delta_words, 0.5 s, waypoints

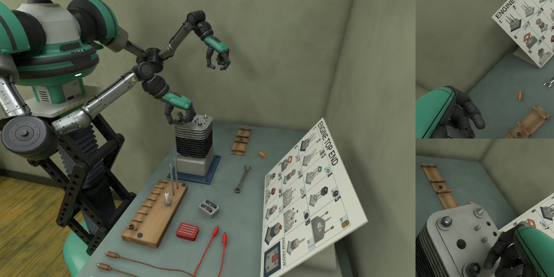R -96 369 748, 1 100 -1, 97 -1 24, 6, tips 17 31 106, 18 62 107, 7 44 74, -10 40 66, -22 39 59. L 40 247 1009, 0 100 1, -89 0 45, 10, tips 18 -29 106, 17 -64 108, 6 -43 74, -10 -40 66, -22 -39 59. Base. Camera 582, -1 49 87, 100 1 0

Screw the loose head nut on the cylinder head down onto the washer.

R right 5 away 14 open 1i500501500m500500500r500500500l500500500 L right 1 open 1t500501500i500500500m500500500r500500500l500500500 B500500500
